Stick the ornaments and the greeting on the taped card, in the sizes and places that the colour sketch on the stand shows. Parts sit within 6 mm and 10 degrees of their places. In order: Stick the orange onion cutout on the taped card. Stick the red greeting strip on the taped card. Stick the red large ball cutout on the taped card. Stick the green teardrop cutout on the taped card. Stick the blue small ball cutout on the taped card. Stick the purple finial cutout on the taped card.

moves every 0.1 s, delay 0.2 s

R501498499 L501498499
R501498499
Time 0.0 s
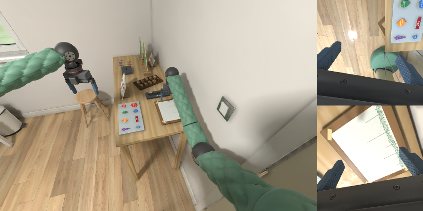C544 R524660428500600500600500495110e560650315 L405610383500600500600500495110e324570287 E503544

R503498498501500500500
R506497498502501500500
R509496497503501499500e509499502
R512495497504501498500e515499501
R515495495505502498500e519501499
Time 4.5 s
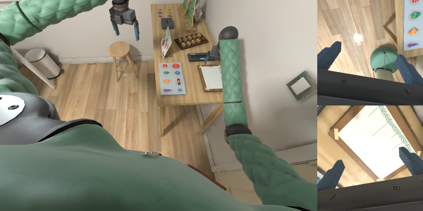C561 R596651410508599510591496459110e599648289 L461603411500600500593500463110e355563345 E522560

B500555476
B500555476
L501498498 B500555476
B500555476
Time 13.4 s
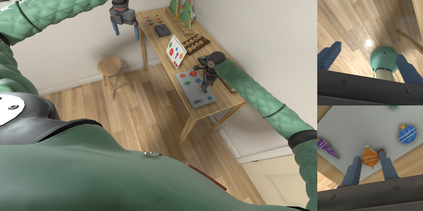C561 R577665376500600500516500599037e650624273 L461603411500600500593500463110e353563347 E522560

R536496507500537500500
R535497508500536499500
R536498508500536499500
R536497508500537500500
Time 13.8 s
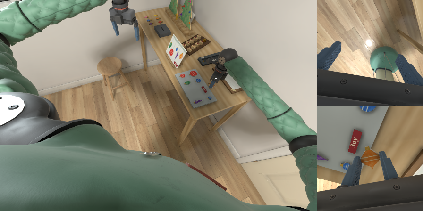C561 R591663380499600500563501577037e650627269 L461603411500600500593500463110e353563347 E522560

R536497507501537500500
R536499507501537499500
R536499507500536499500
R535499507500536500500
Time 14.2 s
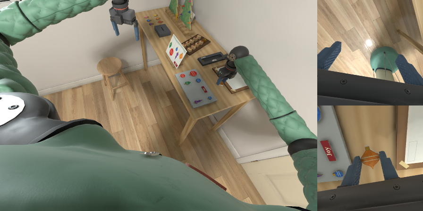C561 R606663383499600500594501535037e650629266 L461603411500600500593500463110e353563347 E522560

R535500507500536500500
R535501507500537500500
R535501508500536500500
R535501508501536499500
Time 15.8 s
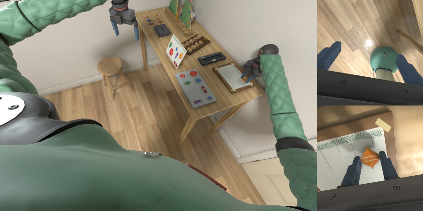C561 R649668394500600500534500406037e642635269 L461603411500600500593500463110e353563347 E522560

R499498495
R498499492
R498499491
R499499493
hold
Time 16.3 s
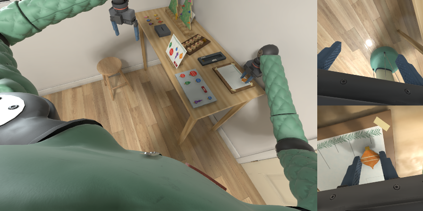C561 R648668393500600500534500406037e642636267 L461603411500600500593500463110e353563347 E522560

R500499498
hold
hold
R500503498
R500507497
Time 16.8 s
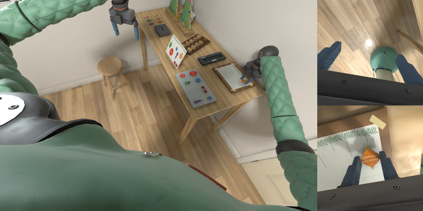C561 R648668391500600500534500406037e642636266 L461603411500600500593500463110e353563347 E522560

R500508498500501500500
R501507499
R500506499
R500504498
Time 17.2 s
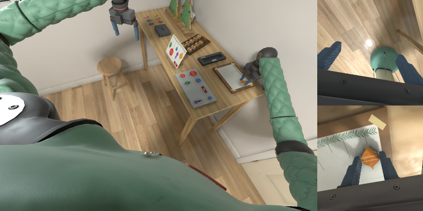C561 R648671391500600500534500406037e642637266 L461603411500600500593500463110e353563347 E522560

R500502498
R501500499500500500510
R501499499500500500505
hold
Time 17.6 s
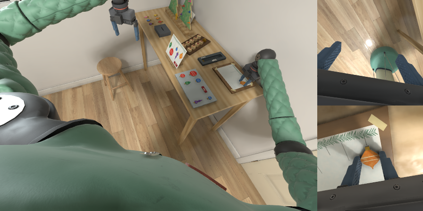C561 R648673391500600500534500406037e641638265 L461603411500600500593500463110e353563347 E522560

hold
hold
R500495499
R500492499
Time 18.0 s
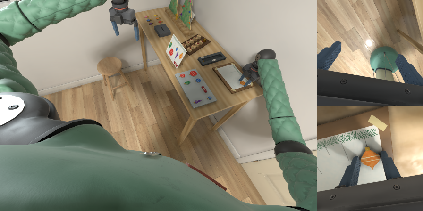C561 R648673391500600500534500406042e641638265 L461603411500600500593500463110e353563347 E522560

R500492499
hold
hold
R501498498500500500473
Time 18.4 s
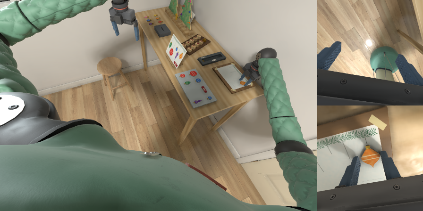C561 R648671391500600500534500406042e641637266 L461603411500600500593500463110e353563347 E522560

hold
hold
R500499499
hold
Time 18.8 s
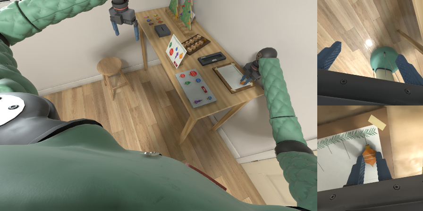C561 R648671391500600500534500406015e642637266 L461603411500600500593500463110e353563347 E522560

R500501499
R500504499
R500505499
R500504498
hold
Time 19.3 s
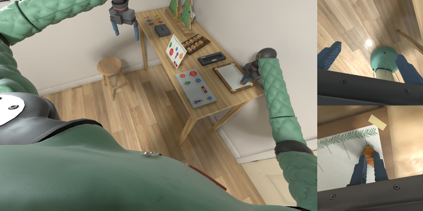C561 R648672391500600500534500406015e641637266 L461603411500600500593500463110e353563347 E522560

hold
R500500498
R498496498500499500500
R494490497500494500500
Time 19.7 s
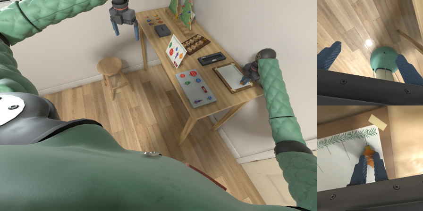C561 R648672391500600500534500406015e641638266 L461603412500600500593500463110e353563347 E522560

R489484496500488500540
R483483495500480500540
R478485494500474501540e507491503
R475488494500468501540
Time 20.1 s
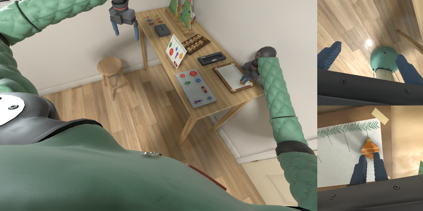C561 R644668390500600500544500410017e642637265 L461603411500600500593500463110e353563347 E522560

R475490494500465500500
R473493494500463500500
R474494494500464500500
R474495493500464501500
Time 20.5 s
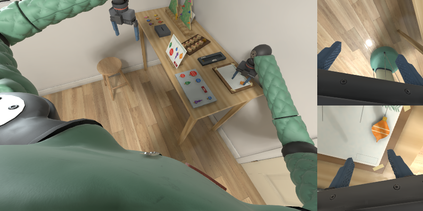C561 R634664388501600500580500440067e646634264 L461603411500600500593500463110e353563347 E522560

R473495493500463501500
R474496493500464501500
R473496494500463500500
R473498493500463500500
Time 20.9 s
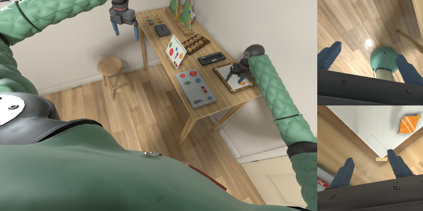C561 R623663386500600500599500487067e649631264 L461603411500600500593500463110e353563347 E522560

R473498493500464500500
R473498494500463501500
R473497494500464501500
R473499493500464500500
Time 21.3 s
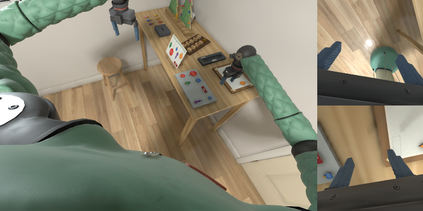C561 R612662383501600500592499539067e652628264 L461603411500600500593500463110e353563347 E522560

R473499493500464500500
R473499494500463500500
R473500494500464501500
R473500493500464501500
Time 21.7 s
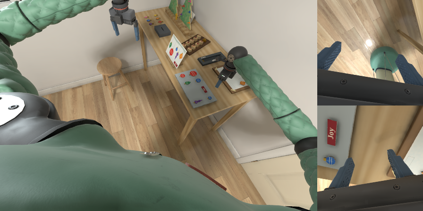C561 R601662381500600500560500580067e653625267 L461603411500600500593500463110e353563347 E522560

R474501493500464500500
R474501493500465500500
R474501494500468501500
R478502495500472501500
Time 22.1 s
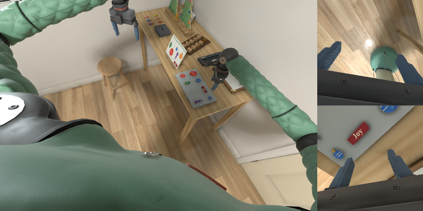C561 R589663379500600500512500599067e654622270 L461603411500600500593500463110e353563347 E522560

R482503495500476500500
R488502496501482500500
R493501498501488500500
R498500498500493500500
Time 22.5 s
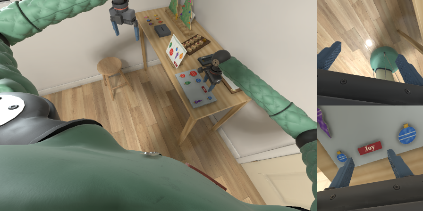C561 R581665377500600500474500597067e653620274 L461603411500600500593500463110e353563347 E522560

hold
hold
hold
R500506500
R500512500
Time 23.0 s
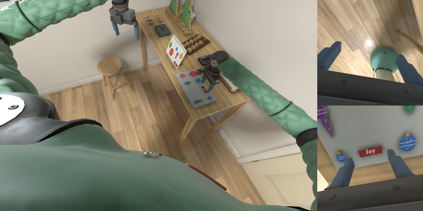C561 R579665377500600500466500594067e653619274 L461603411500600500593500463110e353563347 E522560

R500516500
R501514500
R501511499
R501506498
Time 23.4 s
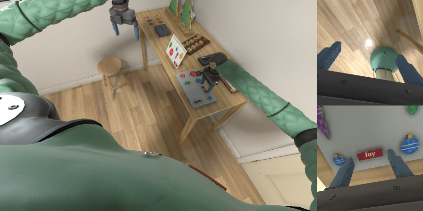C561 R579669377500600500466500594067e653620274 L461603411500600500593500463110e353563347 E522560

R501502498
R500501499
hold
R500499499500499500483
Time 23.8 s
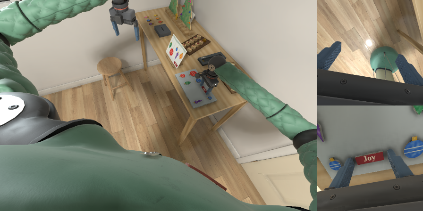C561 R580673377500600500466500594067e652621273 L461603411500600500593500463110e353563347 E522560

hold
hold
hold
hold
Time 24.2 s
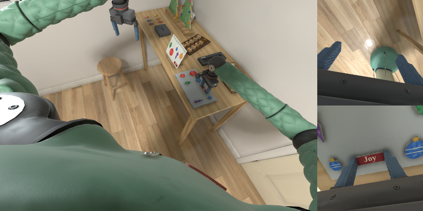C561 R579673377500600500465500594053e652621273 L461603411500600500593500463110e353563347 E522560

R501498499501500501497
hold
R500499498500501500500
hold
R500499499500500500500
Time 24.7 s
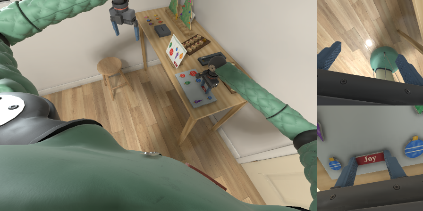C561 R580673377500600500466499594053e652621273 L461603411500600500593500463110e353563347 E522560

R501497499
R501495499
R503491499500503500500
R506488500500509500500
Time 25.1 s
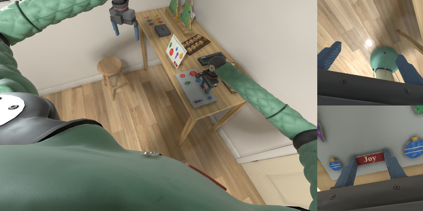C561 R579673377500600500466500594053e652622273 L461603411500600500593500463110e353563347 E522560

R510486500500516500500
R514486501500523500500
R518488502500529500500
R519491502500533500500
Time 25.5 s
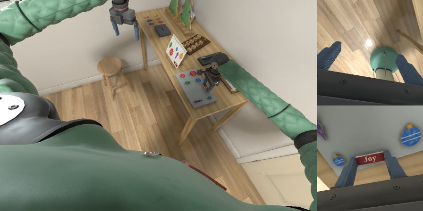C561 R582669378500600500481500598053e653621273 L461603411500600500593500463110e353563347 E522560

R520492502500535500500
R520493503500536500500e496506498
R520495502500536500500
R521495502500537500500
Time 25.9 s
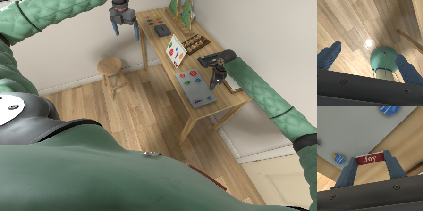C561 R590665379500600500529500596053e653624270 L461603411500600500593500463110e353563347 E522560

R521496502500537500500
R521497503500536500500
R521498503500537500500
R521497503500536500500
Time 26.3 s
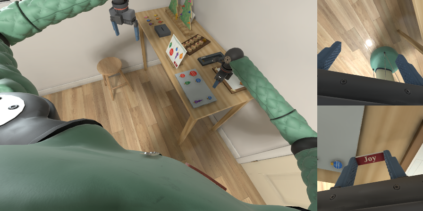C561 R599664381500600500573500568053e652627267 L461603411500600500593500463110e353563347 E522560

R522498502500536499500
R522498502500537499500
R521500502500536500500
R520500502500536500500
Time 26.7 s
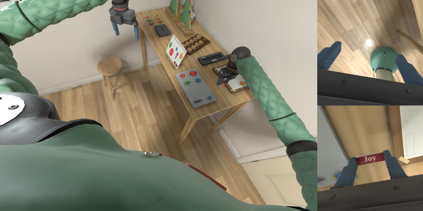C561 R607663383500600500597500523053e649631265 L461603411500600500593500463110e353563347 E522560

R521500503501537500500
R521501503500536500500
R522502502500537500500
R520502502500536500500
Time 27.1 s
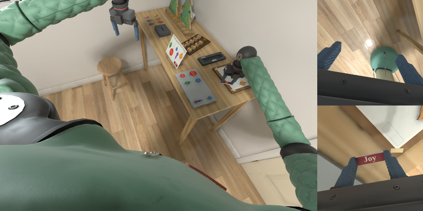C561 R616664384499600500596501471053e645635264 L461603411500600500593500463110e353563347 E522560

R520503502500536499500
R521503503500534499500
R518504502500530500500e490505506
R515506501500526500500
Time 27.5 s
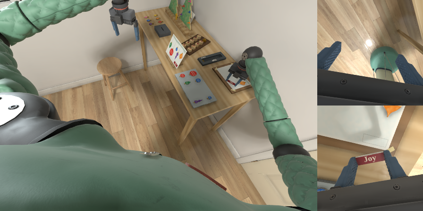C561 R624665386500600500569500428053e641640263 L461603411500600500593500463110e353563347 E522560

R511506500500520499500
R506504500501516499500
R502501499501510500500
hold
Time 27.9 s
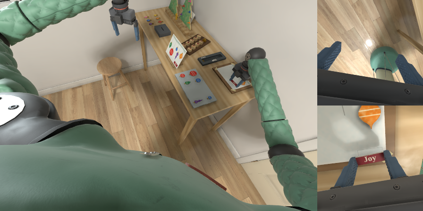C561 R629668386500600500540500409053e637642263 L461603411500600500593500463110e353563347 E522560

R500499499
hold
hold
R500502498
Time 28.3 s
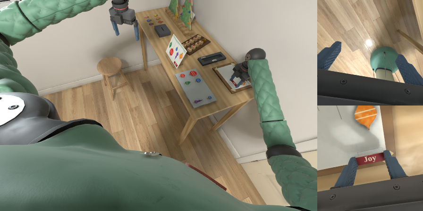C561 R630669387500600500535500406053e636644263 L461603411500600500593500463110e353563347 E522560

R500506498
R500509498
R500508498
R500506498
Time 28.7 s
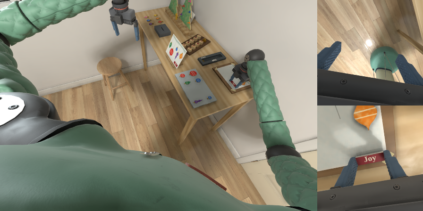C561 R630670386500600500535500406053e636644263 L461603411500600500593500463110e353563347 E522560

R500503499
R501501499
R501500499500499500505
hold
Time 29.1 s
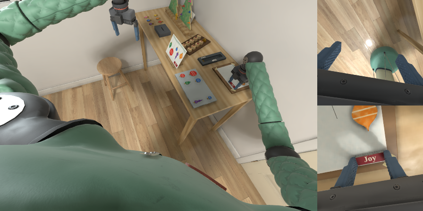C561 R629673386500600500535500406053e635645262 L461603411500600500593500463110e353563347 E522560

R500499499500500500500
hold
hold
R501495498
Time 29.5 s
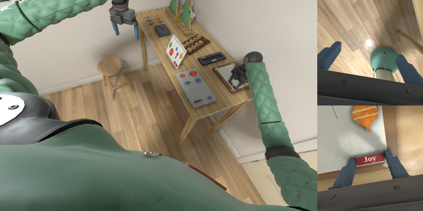C561 R629673386500600500535500406058e635645262 L461603411500600500593500463110e353563347 E522560

R501492498
R501492499
R500495499
hold
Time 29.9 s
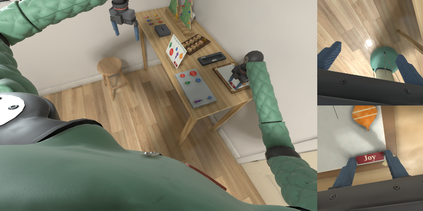C561 R630672386500600500535500406058e635645262 L461603411500600500593500463110e353563347 E522560

R500499499500500500473
hold
hold
hold
hold
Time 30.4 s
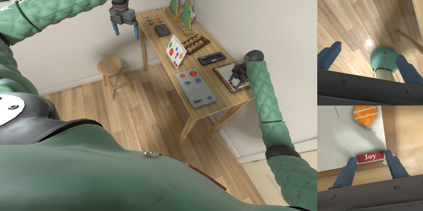C561 R629671386500600500535500406050e635644263 L461603411500600500593500463110e353563347 E522560

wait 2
R501501498
R501503499
R500505499
R500504499
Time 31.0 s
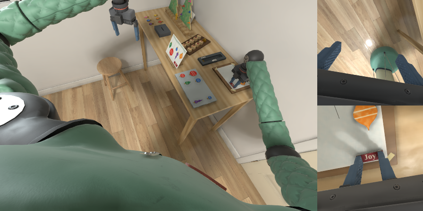C561 R629671386500600500535500406031e635644262 L461603411500600500593500463110e353563347 E522560

hold
hold
R499500499
R498497499500499500500
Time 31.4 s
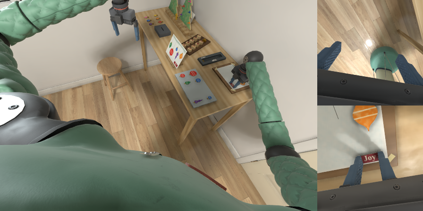C561 R630672387500600500535500406031e635645263 L461603412500600500593500463110e353563348 E522560

R494491501500494500500
R489485503500488500533
R484482506500480500500
R479485507500473500500
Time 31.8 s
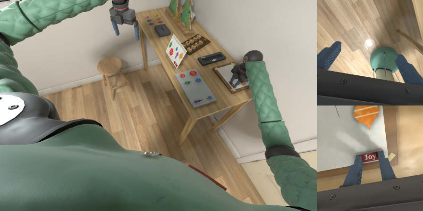C561 R628671387500600500538500407031e635644263 L461603412500600500593500463110e353563347 E522560

R477488508500468500500
R476491509500466501500
R476492510500464501500e505483519
R476494510500464501500
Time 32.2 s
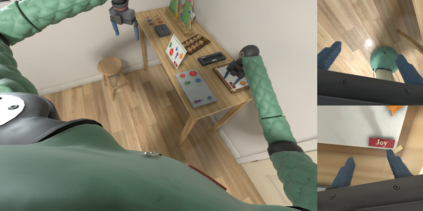C561 R620666390501600500568500427064e637640268 L461603411500600500593500463110e353563347 E522560

R476494509501464500500
R475495509501463500500
R475496509500464500500
R475496510500464501500
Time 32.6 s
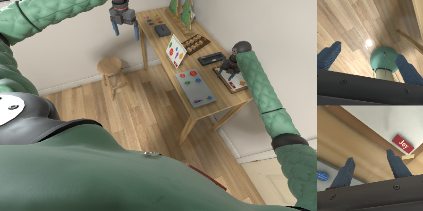C561 R610664394500600500595500470064e640634273 L461603411500600500593500463110e353563347 E522560

R474497509500463501500
R476497509500464500500
R475498509500464500500
R475497510500463500500
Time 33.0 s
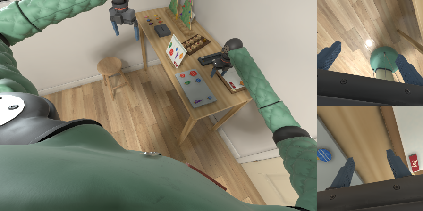C561 R600663399500600500598500522064e640629280 L461603411500600500593500463110e353563347 E522560

R475498509501463500500
R475498510501464500500
R475500509500464501500
R475499510500464500500
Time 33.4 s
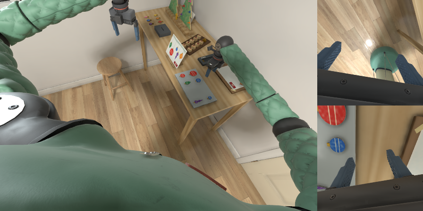C561 R589662403500600500574500568064e639623287 L461603411500600500593500463110e353563347 E522560

R475500510500463500500
R475500509500464500500
R476501509500465501500
R476501509501467501500
